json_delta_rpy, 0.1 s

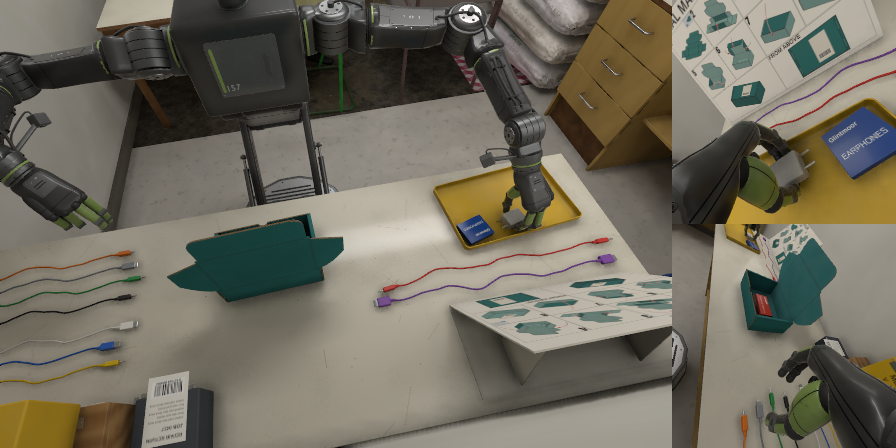R 389 -373 171, 0 0 -100, 60 80 -1, 49, tips 15 15 125, 24 79 125, 6 79 126, -10 40 66, -22 39 59. L 495 592 23, 0 0 -100, -97 -24 0, 36, tips 15 -21 125, 24 -72 126, 6 -72 126, -10 -40 66, -22 -39 60. Base. Camera 870 105 755, -52 5 -85, 17 98 -5

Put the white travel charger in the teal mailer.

{"left": {"grip": 0.21}}
